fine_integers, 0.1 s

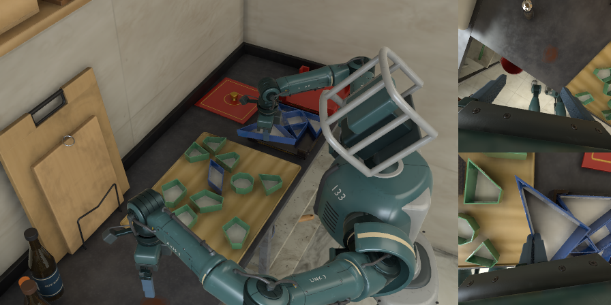R 312 -470 89, -1 -10 -100, -12 -99 10, 2. L 523 246 271, 0 0 -100, 0 -100 0, 110. Base. Camera 268 979 1301, 9 -74 -66, -99 -12 0
31182,-46998,8888,30387,-1906,-13,249,52258,24608,27117,31410,7,-9,11000,0,0,0

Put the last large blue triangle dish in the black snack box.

28110,-50102,8518,30054,-4974,-145,48,52251,24616,27120,31416,7,0,11000,1,1,0
